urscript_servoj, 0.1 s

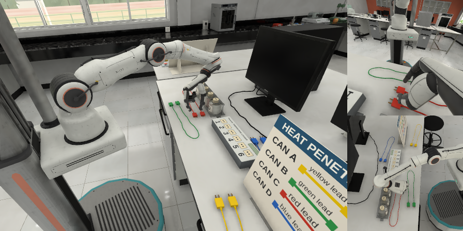R joints -5 72 40 -122 -147 98, 625 0 50, -19 -41 -89, -91 41 0, 24, tips 21 35 177, 22 98 178, 9 62 106, -14 57 94, -30 56 85. Torso joints 533. Camera 75 -687 590, 42 71 -56, 85 -53 -4
servoj([-0.0900, 1.2611, 0.6987, -2.1215, -2.5694, 1.7108])
rq_move(210)
set_thumb([0.021, 0.035, 0.177])
set_index([0.022, 0.098, 0.178])
set_middle([0.009, 0.062, 0.106])
set_ring([-0.014, 0.057, 0.094])
set_little([-0.030, 0.056, 0.085])
set_torso([0.533])

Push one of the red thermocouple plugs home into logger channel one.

servoj([-0.0921, 1.2577, 0.7046, -2.1421, -2.5466, 1.6911])
set_index([0.021, 0.098, 0.178])
set_middle([0.009, 0.062, 0.105])
